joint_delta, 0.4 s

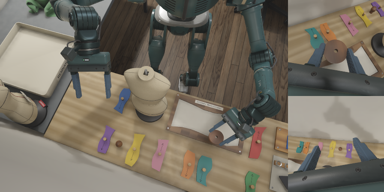R joints 99 50 -66 95 -110 82 36, 597 -255 416, 74 9 -67, 12 -99 0, 79. L joints 48 25 -20 81 -119 81 -29, 630 181 171, 45 -54 -71, -76 -65 0, 51. Torso joints 384. Base. Camera 772 -43 940, -33 -11 -94, -15 99 -6

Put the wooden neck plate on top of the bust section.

R500500500501500499500500 L567481483585539598579490 B500500500
